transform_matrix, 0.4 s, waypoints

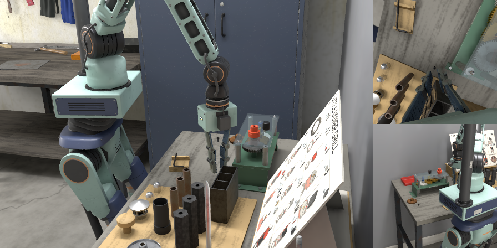R 401 -195 85, -1 1 -100, 88 48 0, 19. Base. Camera 490 -1288 672, -15 91 -38, 99 14 -5
matrix: -0.484 0.875 -0.005 0.401 0.875 0.484 0.006 -0.195 0.008 -0.002 -1.000 0.085; gripper: 0.019
base: 0.000 0.000 0.000

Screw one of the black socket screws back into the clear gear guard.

matrix: -0.609 0.793 -0.002 0.399 0.793 0.609 0.003 -0.195 0.003 0.001 -1.000 0.033
